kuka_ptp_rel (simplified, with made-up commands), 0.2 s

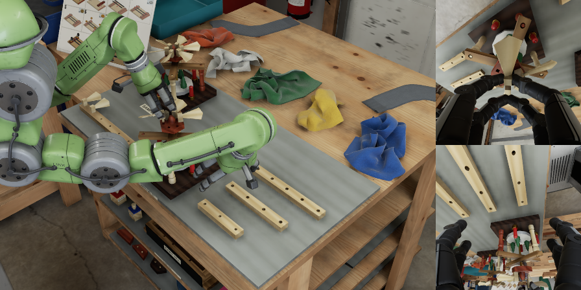R joints 35 -18 79 45 149 150 -72, 454 -319 1022, 13 48 -87, -97 26 0, 124, tips 19 -70 147, 18 70 147, -18 70 146, -18 -70 146. L joints -36 -10 59 80 128 137 43, 464 -81 1086, 30 -21 -93, 52 85 -2, 5, tips 18 10 146, 18 -12 146, -18 -4 146, -18 5 145. Torso joints 818. Base. Camera -177 -999 1885, 51 57 -64, 73 -68 -2

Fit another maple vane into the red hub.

R: PTP_REL {A1 0.04, A2 0.01, A3 0.00, A4 -0.03, A5 0.00, A6 0.01, A7 -0.05}
R: GRIP(125.1)
L: PTP_REL {A1 0.04, A2 0.05, A3 -0.78, A4 0.40, A5 0.81, A6 -0.72, A7 0.57}
L: GRIP(0.0)
